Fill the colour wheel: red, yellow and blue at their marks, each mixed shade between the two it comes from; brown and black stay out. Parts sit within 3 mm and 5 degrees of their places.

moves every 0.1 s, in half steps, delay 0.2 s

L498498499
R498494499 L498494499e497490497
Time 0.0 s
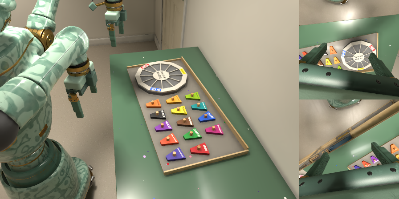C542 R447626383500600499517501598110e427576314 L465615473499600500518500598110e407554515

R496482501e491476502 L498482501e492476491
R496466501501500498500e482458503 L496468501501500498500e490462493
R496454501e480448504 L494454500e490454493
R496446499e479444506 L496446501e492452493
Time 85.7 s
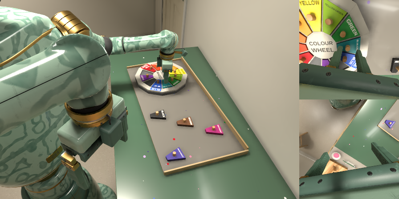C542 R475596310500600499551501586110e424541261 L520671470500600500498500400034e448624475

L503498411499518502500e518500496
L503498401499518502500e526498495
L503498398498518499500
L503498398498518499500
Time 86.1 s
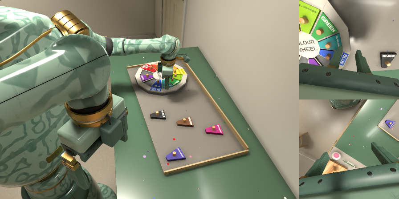C542 R475596310500600499551501586110e424541261 L520670452499600500485500401034e452624474

L503498398498520499500
L503500398497520500500e550502481
L503500398499518502500e555508472
L503498398500518500500e557510466
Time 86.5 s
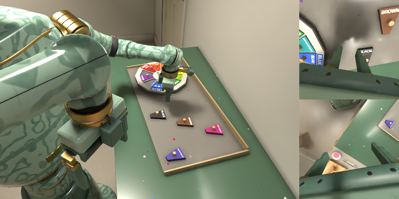C542 R475596310500600499551501586110e424541261 L520670432500600500473500404034e461623471

L503498398498518499500e554514456
L503498398497518500500e552520446
L503498398497518500500e548524438
L501500397497518500500e544526430
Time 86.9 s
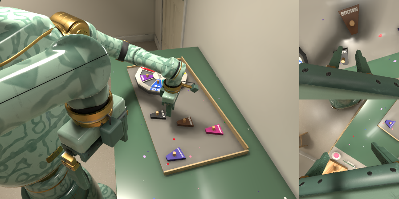C542 R476596310500600499551501586110e424541261 L520670410500600501460501408034e474626462

L503500398497518500500e541526425
L503500401498518499500e536524421
L502504406498518499500e529522421
L501508417498516499500e518522428
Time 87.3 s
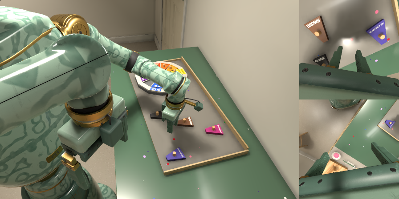C542 R476596310500600499551501586110e424541261 L521670385499600500446500416034e483631445

L499512436498512499500e508520441
L499514456500508500500
L498514473500506500500
L500510487
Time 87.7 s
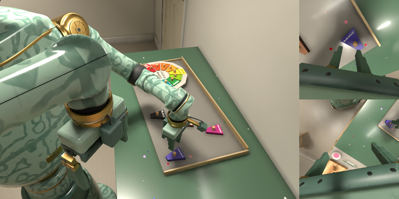C542 R476596310500600499551501586110e424541261 L521673372499600500439500421034e486635432

hold
hold
hold
hold
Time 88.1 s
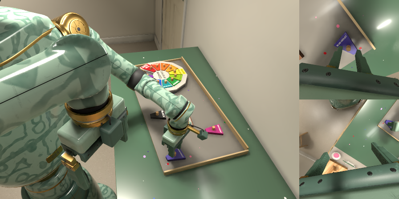C542 R475596310500600499551500586110e424541261 L521674369500600500437500422034e486636430

L498514503
L496528505
L498530503
L499522502
L499514502
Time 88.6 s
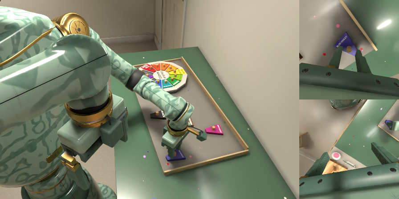C542 R475596310500600499551500586110e424541261 L521678370500600500437500422034e483638430

L499506502498500499466
hold
L500500500500500500500
hold
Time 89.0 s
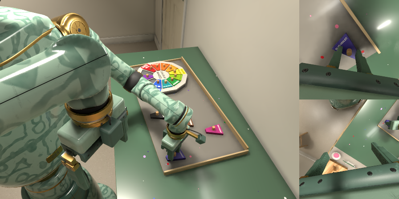C542 R475596310500600499551500586110e424541261 L521681370500600500437500422034e482639430

hold
hold
L497496500e495504496
L497476500
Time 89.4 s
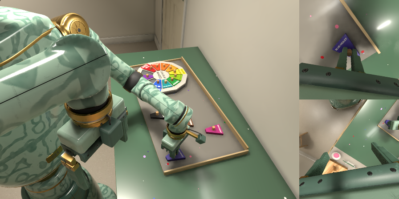C542 R475596310500600499551500586110e424541261 L521681370500600500437500422012e482639430

L499454502500498500500
L499448512500488500500
L498454526500476500500
L492464549500456500500
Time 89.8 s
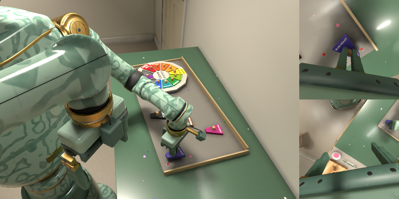C542 R475596310500600499551500586110e424541261 L520675370500600500439500421012e485636432

L487474569499436502500
L482484588499418502500e481464589
L481490602502406501500e468460597
L481494606502404501500e461452599
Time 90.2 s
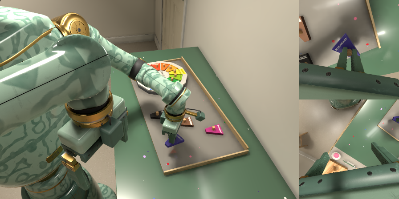C542 R476596310500600500551500586110e424541261 L518668382500600499473499404012e484628448

L481498606502404501500e454444596
L481500606502402501500e448438589
L481498606501402498500e440442577
L481498606501402498500e428458563
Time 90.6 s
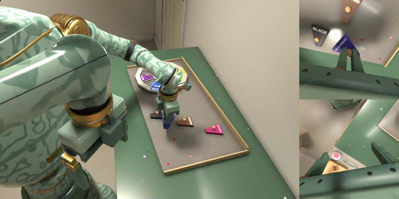C542 R476596310500600500551500586110e424541260 L514667405500600499545499411012e474617469

L482500605502404501500e422480545
L481500609502402501500e413494534
L480500611503402500500e412502522
L479500608504402501500e419506513
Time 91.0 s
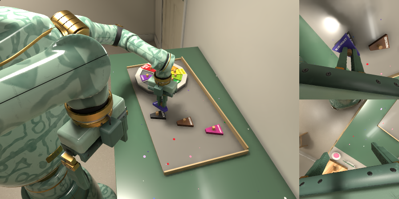C542 R475596310500600500551500586110e424541260 L511667428500600498594499465012e456612480

L479500608504402501500
L478500610503400500500
L479500608502402501500
L479500602502406501500e453496502
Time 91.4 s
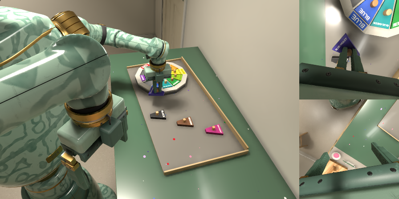C542 R475596310500600500551500586110e424541260 L507667451501600500593500538012e439613483

L481500596503412500500
L484508579503428500500
L487514559501446498500
L491520538501466498500
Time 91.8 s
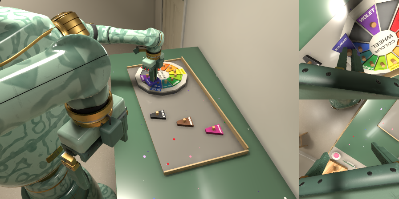C542 R475596310500600499551500586110e424541261 L503667473500600500548500588012e431611483

L494524524500480500500
L497516510
hold
hold
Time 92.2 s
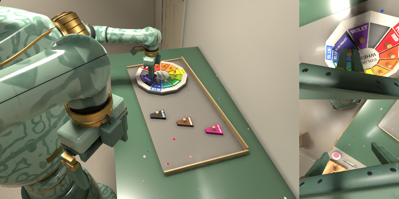C542 R475596310500600499551500586110e424541261 L502672480500600500526500596012e429613482

hold
hold
L500506497500502500500
L500514497
L498516499500502500500
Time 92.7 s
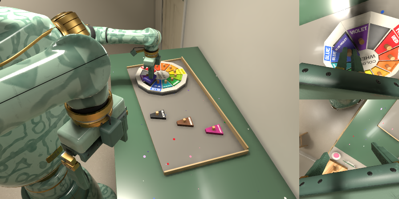C542 R475596310500600499551501586110e424541261 L502672480500600500527500596012e429614482

L498516499e497516490
L500514500
L500512500
hold
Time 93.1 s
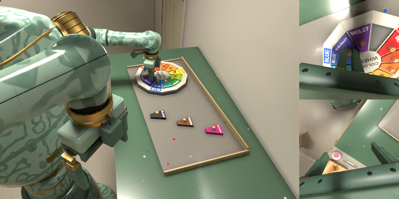C542 R475596310500600499551500586110e424541261 L502676480500600500528500596012e429616480

hold
hold
hold
L499500502500500500522
hold
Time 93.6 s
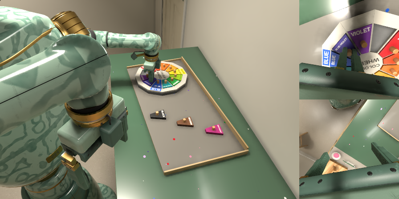C542 R475596310500600499551500586110e424541261 L502677480500600500528500596012e429617480

hold
hold
L500496500
L501480498
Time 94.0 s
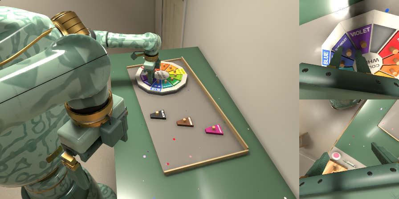C542 R475596310500600499551500586110e424541261 L502677480500600500528500596034e429617480

L502464497
L506470489500502500500
L516484479500506500500
L532492462500510500500
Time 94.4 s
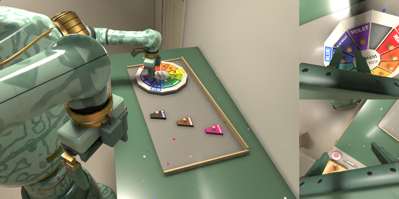C542 R475596310500600499551500586110e424541261 L503671478500600500529500596034e430614482

L546494444500512500500
L555496429500516500500e570496501
L563496419500520500500e581494497
L568498416500522500500e591488494
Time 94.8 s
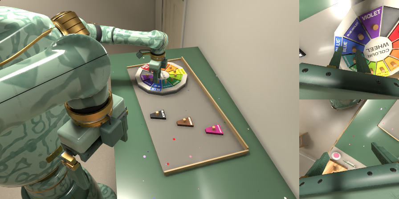C542 R475596310500600499551501586110e424541261 L512670467500600500538500593034e441612483

L569500414498520499500
L569498414498520499500
L568498416498520499500e598474475
L565498419498520499500e588484465
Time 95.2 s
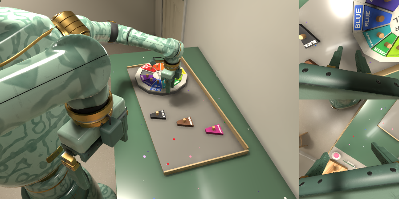C542 R476596310500600499551501586110e424541261 L526671448500600501552499586034e462607480

L563498422498520499500e576506455
L563498422497518498500e561538441
L565500416496520499500e559556424
L568500413498522499500e560554410
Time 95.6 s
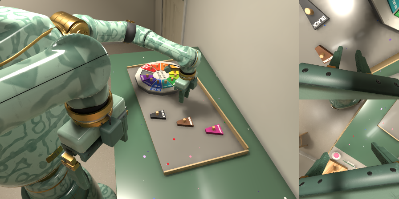C542 R475596310500600499551501586110e424541261 L540670431500600501563499577034e480609470

L567500410498520499500e559544401
L565502414498520499500e555532401
L560504420501520498500e549522401
L548510431501516498500
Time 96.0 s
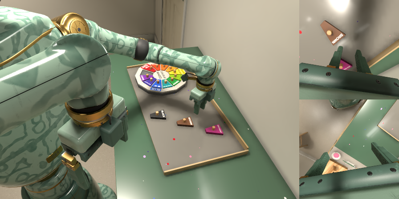C542 R476596310500600499551501586110e424541261 L555671413499600500575501566034e493618449

L537514445498512499500
L525516464498510499500
L514514478500506497500
L506510489
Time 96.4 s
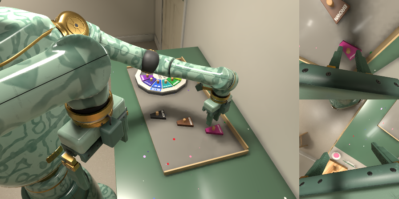C542 R476596310500600499551501586110e424541261 L564674401499600500581500558034e499620434

hold
hold
hold
L500514500
L501528498
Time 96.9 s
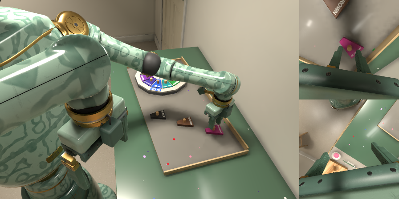C542 R476596310500600499551501586110e424541261 L565675400500600500581500558034e499620432

L500528500
L500520500
L498514499
L498506499500500500467
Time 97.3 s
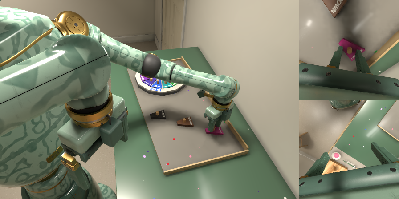C542 R476596310500600499551500586110e424541261 L565680400500600500581500558034e499621430

hold
hold
hold
L499496502
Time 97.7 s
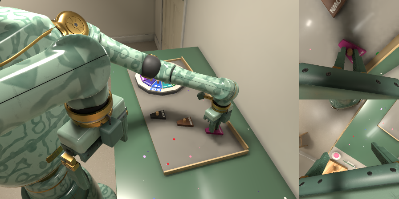C542 R475596310500600499551500586110e424541261 L565681399500600500581500558012e499622430

L499476502
L499452502
L493448509500492500500
L486454522500482500500
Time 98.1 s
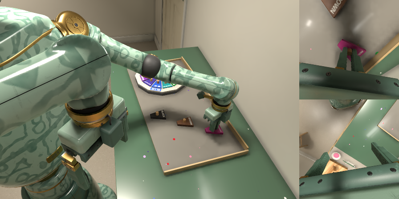C542 R476596310500600499551501586110e424541261 L565678400501600500581500558012e499621432

L472464539500468500500
L461472556499456502500
L451484573499442502500
L443492583499434502500
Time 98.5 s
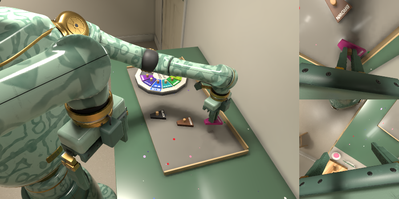C542 R476596310500600500551500586110e424541261 L559668408501600500566499575012e496619444

L438496586500430500500
L439496585500430500500
L443496580499434502500e451444579
L445498577499438502500e454436568
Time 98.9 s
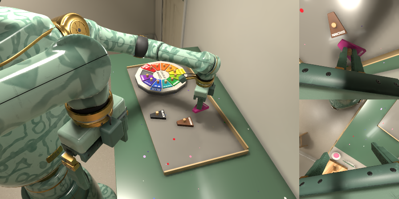C542 R476596310500600500551500586110e424541261 L547667426502600500520499598012e485610465

L449500572500442503500e453452554
L452498569502444501500e442486541
L449498569500442500500e431512533
L444500578500438500500
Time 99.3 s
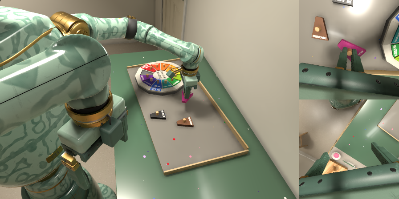C542 R475596310500600500551500586110e424541260 L537667440500600500481500598012e473602478

L440500587502432501500
L437500588502430501500
L438500586502430501500
L438500586502430501500
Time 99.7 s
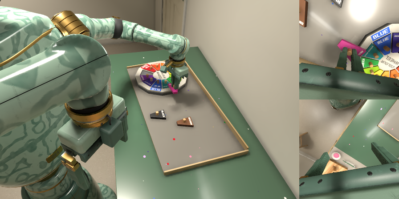C542 R475596310500600500551500586110e424541260 L525667457501600499437501578012e455607483

L437500588502430501500e428510505
L437500588502430501500e430508502
L439500585502432501500e439500501
L442500581502434501500e445504495
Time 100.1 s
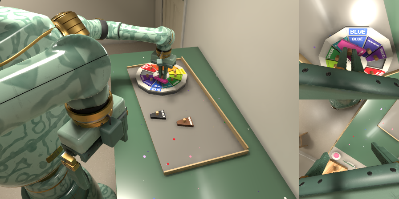C542 R475596310500600500551500586110e424541261 L512667476500600499407500536012e438609485

L445502574503440500500e453522486
L456510560503452500500e465524486
L468518541500466500500e479514491
L479522527500478500500e489514491
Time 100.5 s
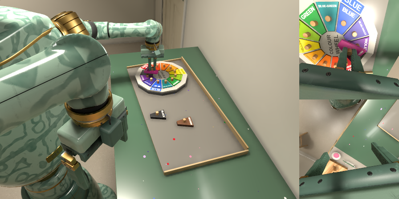C542 R475596310500600499551500586110e424541261 L500668494500600500401500485012e428612483

L489522514502488501500
L496512505
L499502502
hold
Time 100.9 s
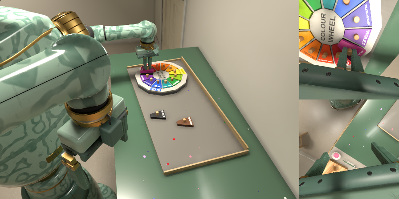C542 R475596310500600499551500586110e424541261 L497672498499600500403499475012e427614481

hold
L499508502500502500500
L498514503500504500500
L498516503500504500500
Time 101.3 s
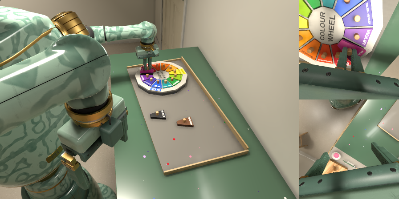C542 R475596310500600499551500586110e424541261 L497673498499600500403499476012e427614481

L499516502
L500514500
L500512500
hold
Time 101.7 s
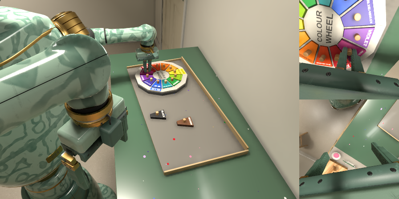C542 R475596310500600499551500586110e424541261 L497676499499600500403499477012e427616480

hold
hold
L498500499500500500522
hold
hold
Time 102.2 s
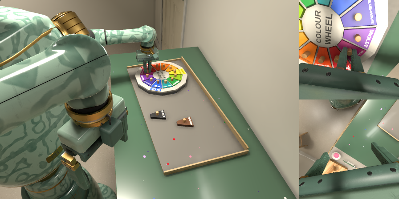C542 R475596310500600499551501586110e424541261 L497677499499600500403499477012e427617480

hold
L500488500
L500468500
L495450494500500500533
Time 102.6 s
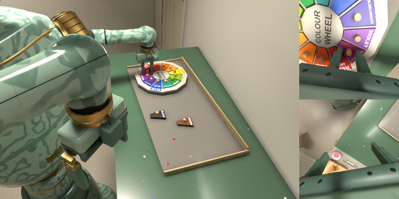C542 R475596310500600499551501586110e424541261 L497677498499600500403499477034e427616480

L486436479e477474510
L472436461498500499540e466484501
L462444445500500500540e453496492
L456456436499500502531e453492492
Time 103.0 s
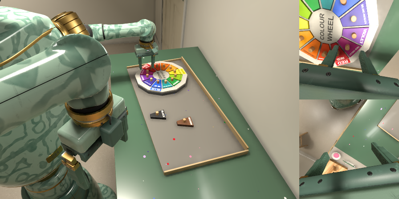C542 R476596310500600499551501586110e424541261 L494665495500600501403500477079e422611482

L455472437e456484494
L464484449e463492492
L474490462e477510487
L484494478e487512490
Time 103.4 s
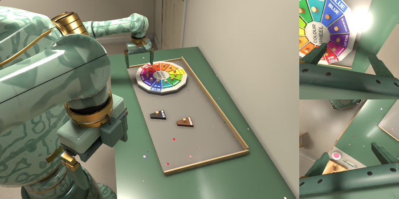C542 R475596310500600499551501586110e424541261 L485657482500600501403500477110e412609480

L495498491e495506496
hold
L500500500500500500500
hold
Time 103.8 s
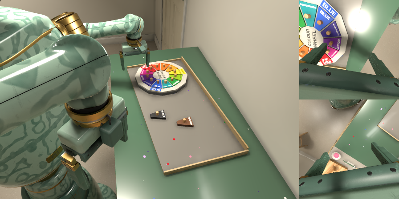C542 R475596310500600499551501586110e424541261 L482656478500600500403500477110e411611479

hold
hold
hold
hold
